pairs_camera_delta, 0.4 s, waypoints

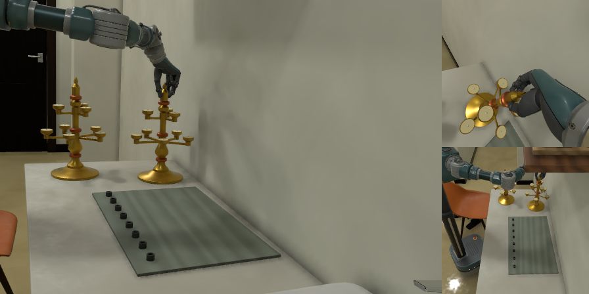R -205 -193 1714, -7 97 21, 60 -12 79, 22, tips 14 28 124, 24 64 125, 6 65 125, -9 40 60, -21 40 55. Base. Camera 495, 7 -98 -20

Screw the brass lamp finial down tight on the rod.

position x=+2 y=+0 z=+1 rotation rx=-3.4 ry=+46.6 rz=+10.4 grip=-15 thumb thumb_x=+2 thumb_y=+15 thumb_z=-4 index index_x=-2 index_y=-8 index_z=-2 middle middle_x=+0 middle_y=-6 middle_z=-2 ring ring_x=-1 ring_y=+0 ring_z=-3 little little_x=+0 little_y=+2 little_z=-3 | base forward=+0 left=+0 turn_left=+0.0
